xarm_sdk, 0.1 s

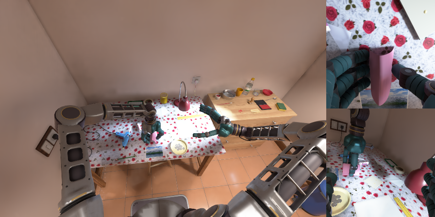R 654 -357 973, 47 88 -7, 86 -43 29, 202, tips 0 -119 232, 37 116 235, 0 116 235, -37 116 235. L 673 15 769, 1 -1 -100, -5 -100 1, 51, tips 0 41 232, 37 -38 235, 0 -38 235, -37 -38 234. Camera 57 -12 1766, 69 -7 -72, -11 -99 0
right.set_servo_cartesian([654.1, -357.4, 973.4, 103.8, -72.9, 139.0])
right.set_gripper_position(850)
right.move_thumb(0.0, -119.0, 232.1)
right.move_index(36.8, 116.4, 234.7)
right.move_middle(0.0, 116.4, 234.7)
right.move_ring(-36.8, 116.4, 234.7)
left.set_servo_cartesian([673.3, 15.4, 769.5, 179.6, -0.4, -3.0])
left.set_gripper_position(213)
left.move_thumb(0.0, 40.7, 232.1)
left.move_index(36.8, -37.6, 234.8)
left.move_middle(0.0, -38.2, 234.7)
left.move_ring(-36.8, -38.1, 234.4)

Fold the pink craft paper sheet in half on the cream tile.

right.set_servo_cartesian([654.2, -357.4, 973.3, 103.8, -72.8, 139.0])
left.set_servo_cartesian([673.3, 15.7, 773.8, 179.6, -0.4, -3.0])
left.set_gripper_position(217)
left.move_thumb(0.0, 40.9, 232.1)
left.move_index(36.9, -38.4, 234.9)
left.move_middle(0.0, -38.4, 234.6)
left.move_ring(-36.9, -38.7, 234.8)
